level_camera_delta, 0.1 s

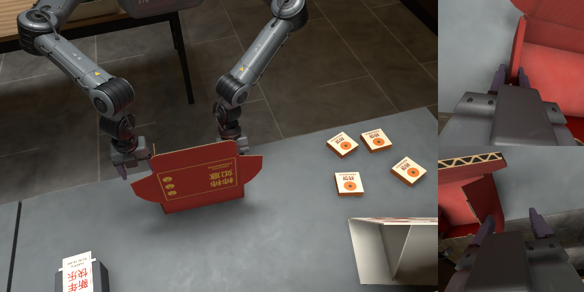R -305 872 624, 1 100 0, -98 1 -21, 76. L -17 984 679, 10 85 -51, -98 -1 -20, 26. Base. Camera 1861, -6 78 63, 100 8 0

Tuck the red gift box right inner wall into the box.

R530519508503500486501 L501505502499500499500 B500500500
